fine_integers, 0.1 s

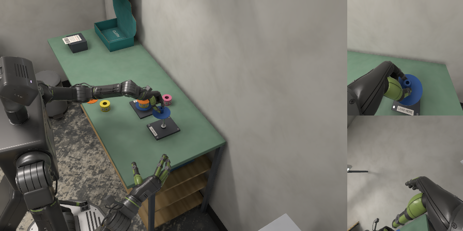R 418 -286 408, 33 94 3, 86 -32 40, 96, tips 15 -12 123, 21 106 124, 4 106 125, -13 107 122, -28 104 102. L 628 179 163, 36 -43 -83, -76 -65 1, 8, tips 15 -29 124, 16 -60 126, 7 -45 62, -10 -42 56, -22 -42 51. Base. Camera 228 -889 1301, 28 63 -72, 94 -35 6
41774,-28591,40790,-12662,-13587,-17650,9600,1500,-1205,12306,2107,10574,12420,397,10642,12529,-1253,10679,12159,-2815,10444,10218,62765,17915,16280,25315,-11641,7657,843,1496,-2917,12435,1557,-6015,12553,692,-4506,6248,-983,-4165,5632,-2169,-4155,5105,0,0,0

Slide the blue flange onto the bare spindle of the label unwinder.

41761,-28583,40798,-12647,-13580,-17660,9600,1492,-1200,12307,2112,10562,12425,393,10631,12533,-1256,10666,12164,-2815,10434,10224,64308,18274,14750,25858,-10970,7740,0,1693,-4684,11878,1869,-4199,11867,689,-4509,6234,-1078,-4357,5537,-2134,-4160,5091,15,-19,1
